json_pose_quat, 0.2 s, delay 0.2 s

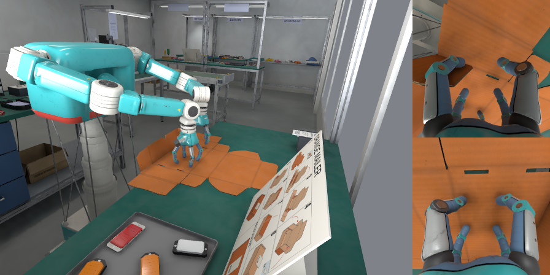R 539 -33 15, 0 0 -100, -70 72 0, 70, tips 0 -42 123, 42 0 123, 0 42 123, -42 0 123. L 510 140 38, 0 -2 -100, 35 94 -2, 76, tips 0 45 123, 45 0 123, 0 -44 123, -45 0 123. Base. Camera 933 -836 475, -34 86 -37, 92 39 5
{"right": {"position": [0.539, -0.033, 0.015], "rotation": [0.001, 0.375, -0.927, -0.001], "gripper": 0.070, "thumb": [0.000, -0.042, 0.123], "index": [0.042, 0.000, 0.123], "middle": [0.000, 0.042, 0.123], "ring": [-0.042, 0.000, 0.123]}, "left": {"position": [0.510, 0.140, 0.038], "rotation": [0.001, -0.176, -0.984, 0.009], "gripper": 0.076, "thumb": [0.000, 0.045, 0.123], "index": [0.045, 0.000, 0.123], "middle": [0.000, -0.044, 0.123], "ring": [-0.045, 0.000, 0.123]}, "base": [0.000, 0.000, 0.000]}

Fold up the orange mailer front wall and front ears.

{"right": {"position": [0.538, -0.033, 0.004], "rotation": [-0.001, 0.375, -0.927, -0.001], "index": [0.036, 0.000, 0.124], "middle": [0.000, 0.041, 0.124], "ring": [-0.049, 0.000, 0.124]}, "left": {"position": [0.495, 0.101, 0.031], "rotation": [-0.001, -0.312, -0.950, 0.011], "index": [0.043, 0.000, 0.123]}}
